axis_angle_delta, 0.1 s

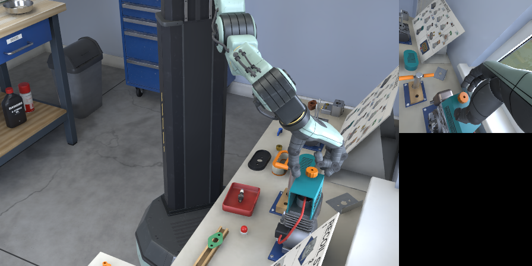R 723 23 229, 0 0 -100, 7 100 0, 55, tips 20 19 148, 31 93 150, 8 94 150, -13 48 79. Camera 1487 -505 887, -80 27 -53, 31 95 0

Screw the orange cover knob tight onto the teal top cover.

position: 0.0 0.0 0.0; rotation: -0.23 0.11 -0.97 0.1; gripper: 5.4; thumb: 0.0 0.2 0.0; index: 0.0 -0.2 0.0; middle: 0.0 -0.1 0.0; ring: 0.0 0.0 0.0
